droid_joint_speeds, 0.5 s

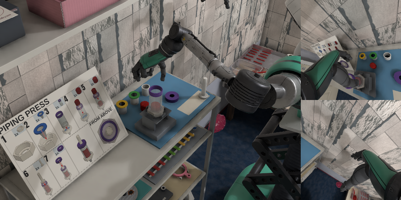R joints 120 38 -74 100 -101 98 -120, 514 -98 324, 0 0 -100, 100 0 0, 96, tips 15 -12 123, 21 106 124, 4 106 125, -13 107 122, -28 104 102. L joints -5 117 24 110 84 -72 66, 509 381 219, -1 0 -100, -86 -51 1, 72, tips 15 -3 124, 24 -91 126, 6 -91 125, -10 -40 66, -21 -40 59. Torso joints 220. Camera -134 1256 1051, 45 -61 -66, -81 -59 -1

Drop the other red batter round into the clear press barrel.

[0.00, 0.00, 0.00, 0.01, 0.00, 0.00, 0.00, 0.00, 0.000, 0.000, 0.000, 0.000, 0.000, 0.000, 0.000, 0.000, 0.000, 0.000, 0.000, 0.000, 0.000, 0.000, 0.000, -0.71, 0.47, 0.07, -0.15, -0.20, 0.27, 0.89, 0.25, 0.000, 0.000, 0.000, 0.000, 0.000, 0.000, 0.000, 0.000, 0.000, 0.000, 0.000, 0.000, 0.000, 0.000, 0.000, 0.000]
